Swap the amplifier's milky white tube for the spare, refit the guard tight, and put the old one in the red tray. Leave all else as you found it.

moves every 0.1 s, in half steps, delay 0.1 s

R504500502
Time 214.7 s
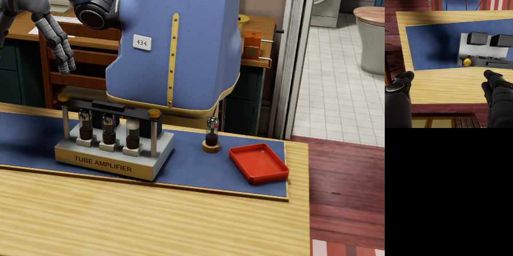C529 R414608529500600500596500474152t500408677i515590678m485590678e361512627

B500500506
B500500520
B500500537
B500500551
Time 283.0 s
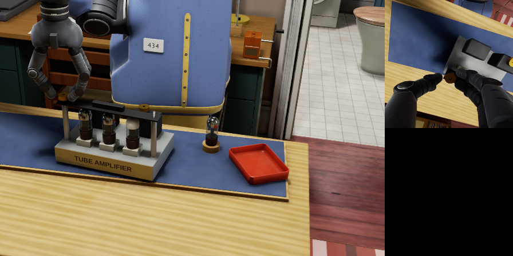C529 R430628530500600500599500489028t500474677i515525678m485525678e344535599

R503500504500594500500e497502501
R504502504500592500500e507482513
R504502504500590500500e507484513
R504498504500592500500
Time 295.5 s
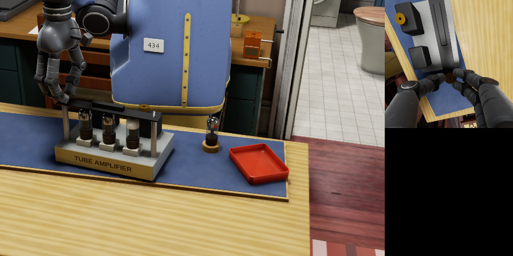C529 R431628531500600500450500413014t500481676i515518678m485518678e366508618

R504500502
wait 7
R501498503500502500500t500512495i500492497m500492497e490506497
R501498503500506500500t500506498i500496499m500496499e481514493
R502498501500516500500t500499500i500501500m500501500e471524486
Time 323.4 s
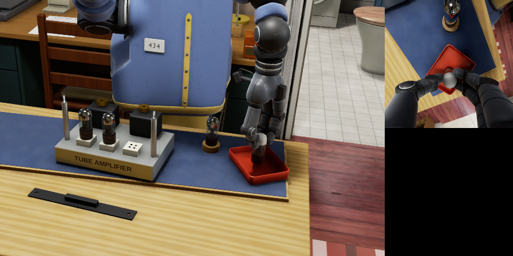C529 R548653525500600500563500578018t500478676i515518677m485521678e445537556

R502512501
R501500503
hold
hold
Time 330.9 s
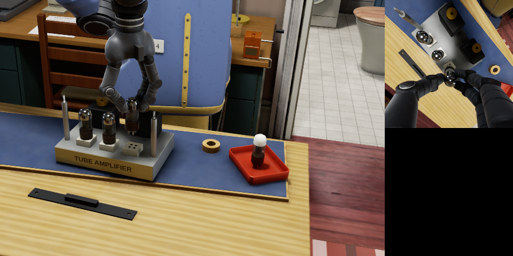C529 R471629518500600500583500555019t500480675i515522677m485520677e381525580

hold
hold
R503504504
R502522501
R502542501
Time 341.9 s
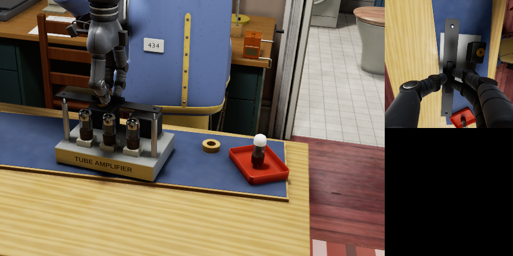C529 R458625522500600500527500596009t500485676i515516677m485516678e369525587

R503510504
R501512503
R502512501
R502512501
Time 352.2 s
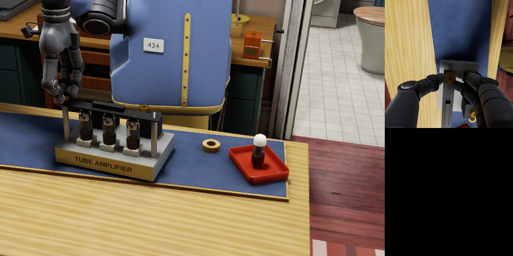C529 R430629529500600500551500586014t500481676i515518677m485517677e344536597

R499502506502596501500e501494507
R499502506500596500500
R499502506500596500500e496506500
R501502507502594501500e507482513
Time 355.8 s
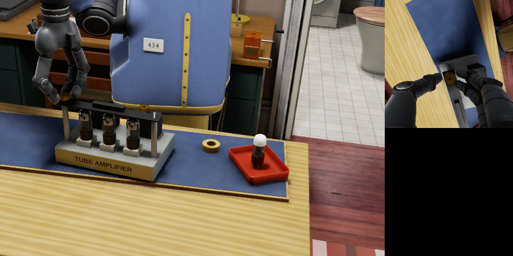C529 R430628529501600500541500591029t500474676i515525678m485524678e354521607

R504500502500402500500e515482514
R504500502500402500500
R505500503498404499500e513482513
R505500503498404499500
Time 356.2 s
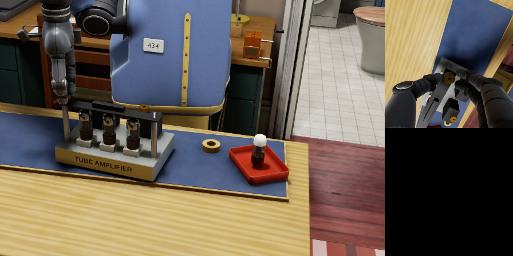C529 R431628529500600500461500592029t500474676i515525678m485524678e357518610

R503500504500402500500e513482513
R503502504500404500500
R504500504498404499500e514482516
R504500504498404499500
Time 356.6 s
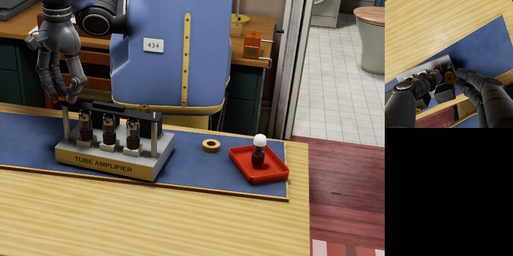C529 R431628529500600501414500551029t500474676i515525678m485524678e360514612

R502500505498404499500
R500500504500402500500e516482517
R501500503498402499500
R503500504498404499500e520480519
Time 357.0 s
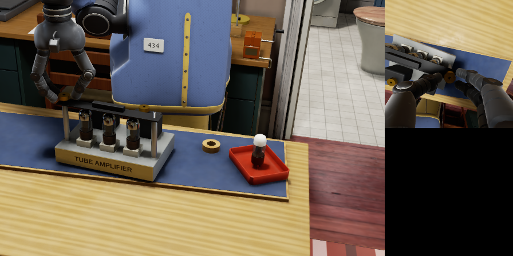C529 R431628530500600500404500472029t500474676i515525678m485524678e364510615

R503502504498404499500t500506500i500495500m500495500
R501502503499404502500t500509500
R500502504499412502500t500504500m500495500e503496504
R501502503500448500500t500504500i500495500m500495500
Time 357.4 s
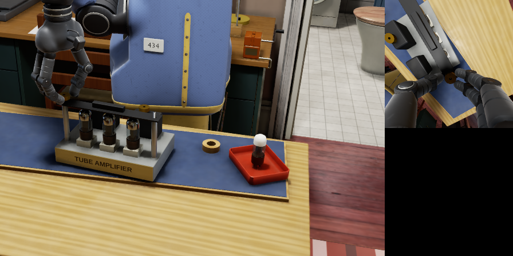C529 R431628530500600500438500422019t500479676i515521678m485521678e367507617

Rt500501500i500499500m500499500
R501502503500498500500t500506498i500496498m500495498
R503502504t500511496i500493497m500493497
Rt500512496i500492497m500491497
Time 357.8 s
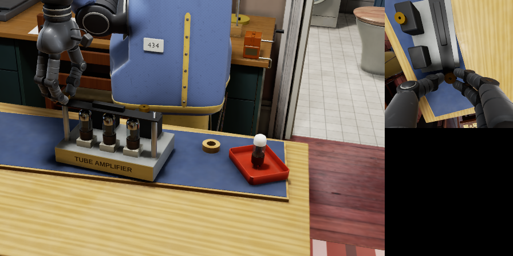C529 R431629530500600500451500413017t500480676i515520678m485519678e366508617

R504500502500510500500t500509497i500493498m500493498e487512496
R504500502500548500500t500509497e444552465
R503502499500584500500m500492497e410594433
R501502498500598500500i500492498m500491497e419594433
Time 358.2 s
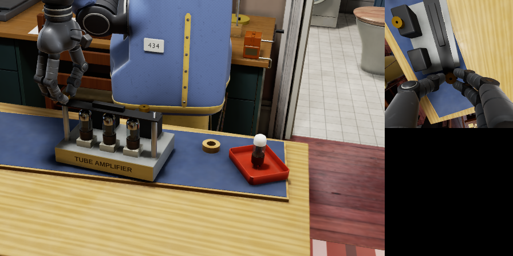C529 R431629530500600500426500433015t500481676i515519678m485519678e356518610

R503500499500598500500t500511495i500491497m500490496
R504500502502598501500t500515494
R504500502502598501500
R502500501502596501500i500492497e494512490
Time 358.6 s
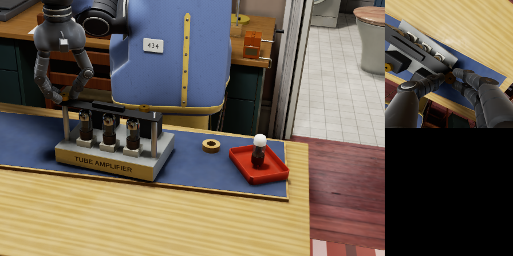C529 R431629530501600500400501491015t500481676i515518677m485518677e349528603

R499500502502594501500i500491497e502498501
R499500502499594502500e503494504
R499500502499596502500
R499500502502598501500e494510495
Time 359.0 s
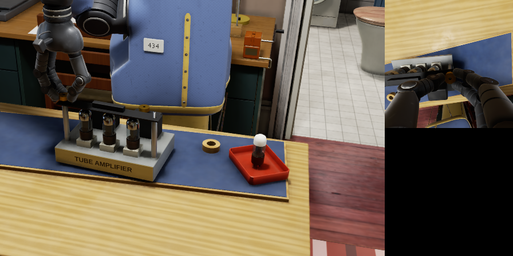C529 R431629529500600499418500558014t500481676i515518677m485518677e349528602

R499500502502600501500
R498500504500600500500e494510495
R498500504500600500500
R500500504502600501500e492510494
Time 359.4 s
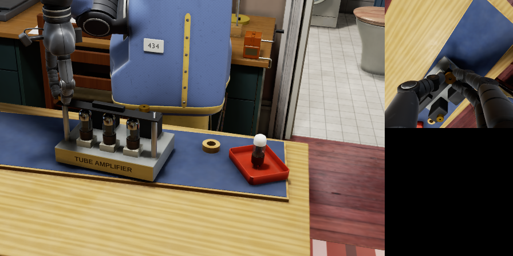C529 R431629529500600500478501598014t500481676i515518677m485518677e347531601

R500500504502598501500
R500500504502596501500e493508496
R499500506500594500500
R499500506502594501500e493510496
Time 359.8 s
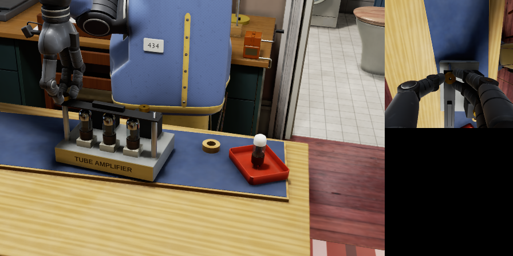C529 R430629529500600500556500583014t500481676i515518677m485518677e345534599

R499500506502594501500
R502500505502596501500e496508496
R502500505500594500500
R504500506500592500500e501498503
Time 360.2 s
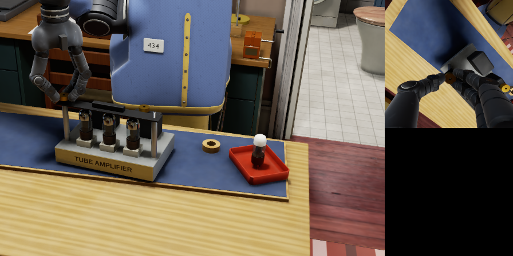C529 R430629529500600500596500527014t500482676i515518678m485518677e344536598

R504500506502592501500e511478514
R504500506502594501500e507482513
R504500506500594500500
R504500504500594500500e495510497
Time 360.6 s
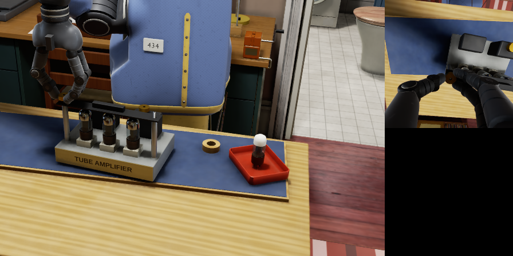C529 R430629530500600500594500467014t500482676i515518678m485518677e345535599

R504500504500594500500
R504500504502594501500e496506496
R505500503502594501500t500512495i500491497m500491497
R505500503500594500500t500505498i500496499m500496499e506484510
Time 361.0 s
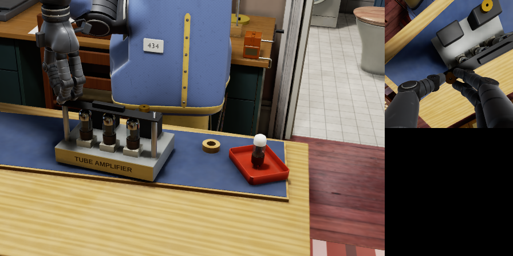C529 R430629530500600500542500409014t500482676i515519678m485518677e344536597

R504498502500592500500t500499500i500501500m500501500e508478520
R504498502500574500500t500499500i500502500m500502500
R502498501500538500500t500497500i500503500m500503500
Rt500497500i500504500m500504500
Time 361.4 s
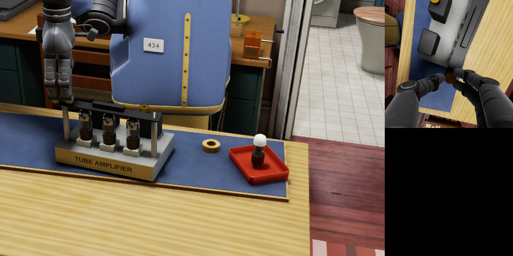C529 R431629530500600500492500400019t500479676i515520678m485520678e345534599

Rt500497500i500504500m500503500
Rt500497500
Rt500497500m500501500
R504502502500496500500m500501500
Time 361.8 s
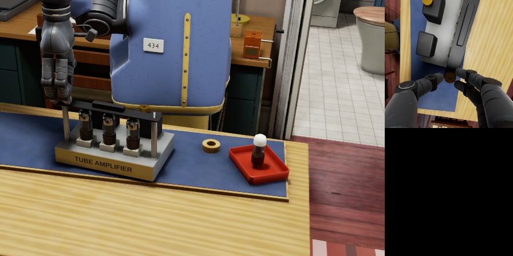C529 R431628530500600500492500400025t500476676i515524678m485523678e345534599

R503500504500464500500e501494507
R501498503500428500500t500499500m500501500
R501498503498410499500e504488511
R500502500498404499500
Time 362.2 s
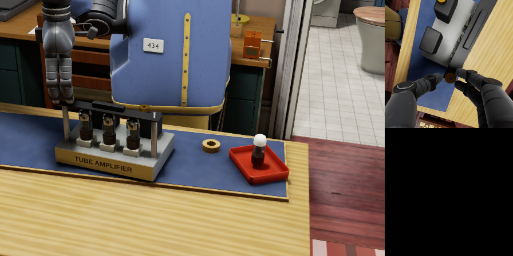C529 R431628530500600500527500404028t500474676i515524678m485524678e346533600

R500500500497406501500e505488512
R500500500499406502500
R502500501500406500500e508486511
R502502501500406500500
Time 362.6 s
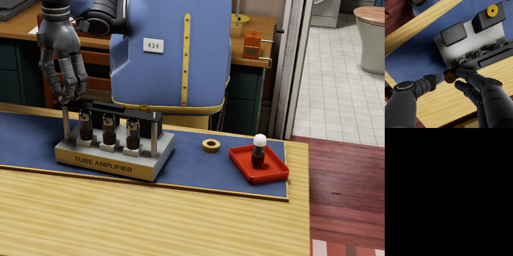C529 R430628530500600500584500445028t500474676i515524678m485524678e348530602

R502500501500406500500e506486510
R502500501500406500500
R503500499498406499500e508486511
R503500499498406499500
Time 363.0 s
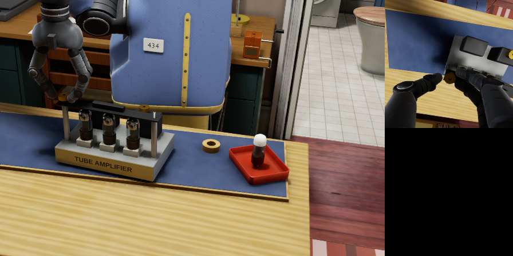C529 R430628530500600501599500512028t500474676i515524678m485524678e349527604

R504500502497404501500e508486511
R504500502497404501500
R504500502500402500500e512484513
R504500500500402500500
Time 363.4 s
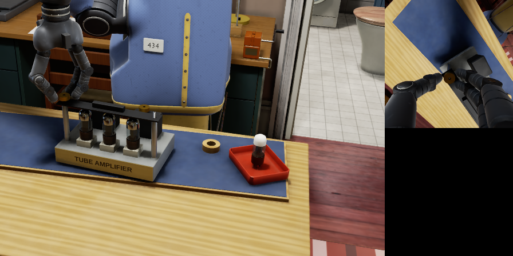C529 R430628529500600500567500574028t500474676i515524678m485524678e351524606

R504500500498400499500e513482511
R504502502498402499500
R505500503498402499500e512484513
R503500504499400502500
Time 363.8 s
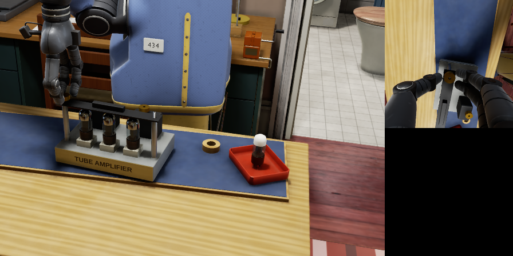C529 R431628529501600500499500600028t500474676i515524678m485524678e354521608

R505500503499400502500e515482514
R505500503498402499500
R503500504498402499500e510484516
R502500505500402500500
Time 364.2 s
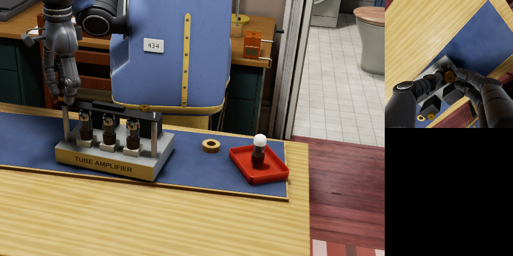C529 R431628529500600500432500573028t500474676i515524678m485524678e357517610

R504500504500400500500e515480514
R504500502498402499500
R503500504498402499500e513482518
R502502505500400500500
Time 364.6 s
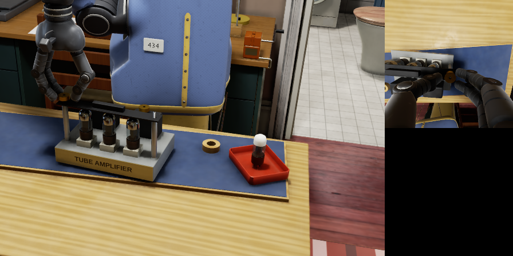C529 R431628530500600500400500508028t500474676i515524678m485524678e361513613

R502502505500400500500
R501502503498402499500t500503500i500497500m500497500e516482517
R501502503498402499500t500505500i500495500m500496500
R500502504498404499500m500496500
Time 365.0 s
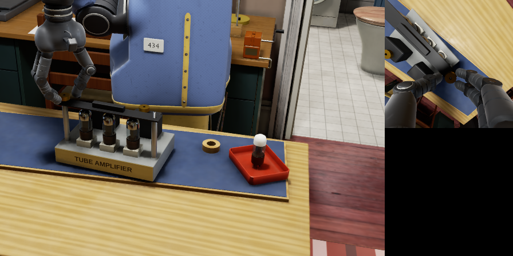C529 R431629530500600500421500438026t500475676i515523678m485523678e365510616

R501502503500434500500t500505500i500495500m500496500
R504502502500472500500t500505500i500500499m500501500
R504502502t500503499i500497499m500498499
Rt500508497i500493498m500493498
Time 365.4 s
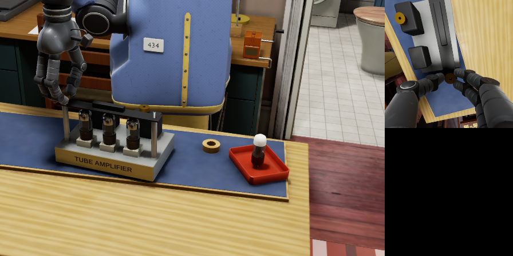C529 R431629530500600500451500413019t500480677i515521678m485521678e366508617

R502502501500504500500t500512494i500488496m500489496
R504502502500534500500e464532478
R504500502499572502500t500513495i500489497m500489497e422578446
R503500499500592500500e411600431
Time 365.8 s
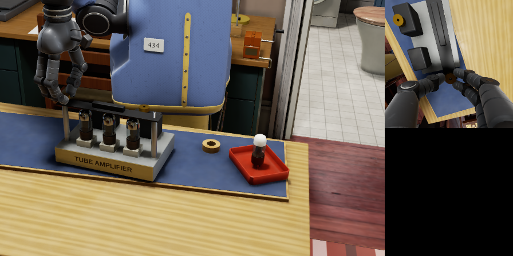C529 R431629530500600500437500422015t500481675i515519677m485519677e358516611

R503500499500598500500
R504500502502598501500
R504500502502600501500
R502500501502598501500
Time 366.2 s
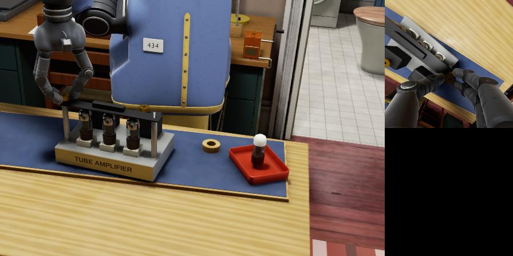C529 R431629530500600500400500493015t500481676i515518678m485518678e350527604

R501500503500594500500e492512494
R501500503500594500500e499500502
R501500503500596500500e499500502
R499500502502598501500
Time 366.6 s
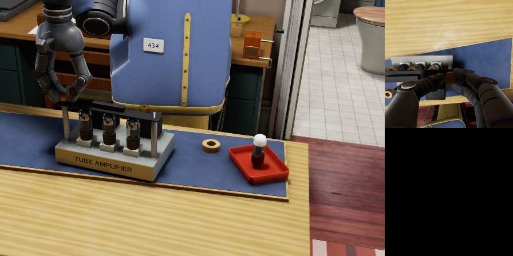C529 R431629529500600500415500552015t500480676i515518678m485518677e349528603

R499500502502598501500e490514493
R501500503500600500500
R500500504500600500500e491512496
R498500504500598500500
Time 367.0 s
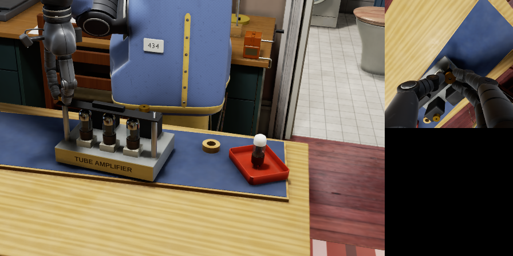C529 R431629529500600500481500598015t500480676i515517678m485518677e347531601

R500500504502598501500e492510494
R500500504502596501500
R500500504500594500500e493510496
R500500504500594500500
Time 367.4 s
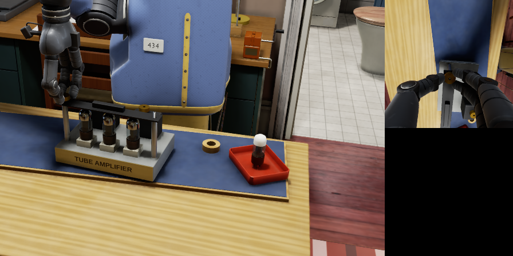C529 R430629529500600500550500586015t500480676i515517678m485518677e346534599

R500500504500594500500e493510496
R500500504502594501500
R502500505502594501500e493510496
R502500505500592500500
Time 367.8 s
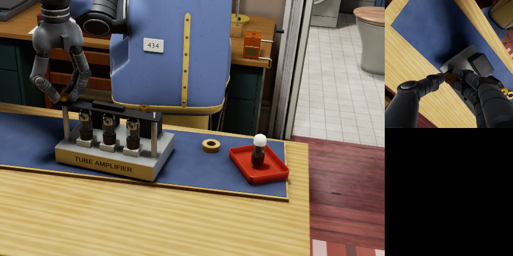C529 R430629529500600500594500533015t500480676i515517678m485518678e345536598

R502500505500592500500e504486513
R502500505502592501500e510476516
R504500506502594501500
R504500504500594500500e492508498
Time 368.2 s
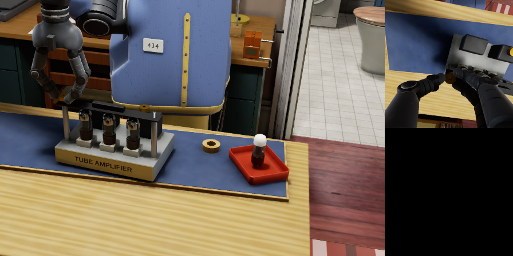C529 R430629530500600500596500474015t500481676i515518678m485518678e345534599

R504500504500594500500
R504500504500594500500e495508497
R504500504500594500500
R504500504500594500500t500508497i500494498m500494498e502494505
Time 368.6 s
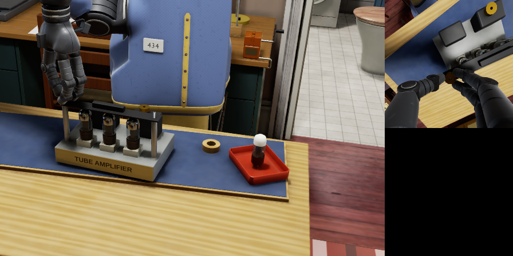C529 R430629530500600500556500417015t500481676i515518678m485518678e344536598

R504500502500592500500t500501500i500499500m500499500e508480515
R505498503500586500500t500499500i500501500m500501500e506486510
R503498504500554500500t500498500i500502500m500503500
Rt500497499i500503499m500503499
